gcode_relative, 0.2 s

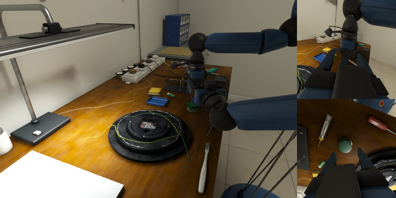R 445 -134 72, 0 0 -100, -45 89 0, 68. L 407 -55 161, 44 -90 0, -90 -44 0, 70. Camera 319 600 428, 37 -81 -46, -91 -41 -2

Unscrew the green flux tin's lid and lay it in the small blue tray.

T1 G91 G1 X-3.2 Y-3.4 Z-25.1 A0.0 B0.0 C-0.5 S68.0
T2 G91 G1 X0.1 Y0.0 Z0.0
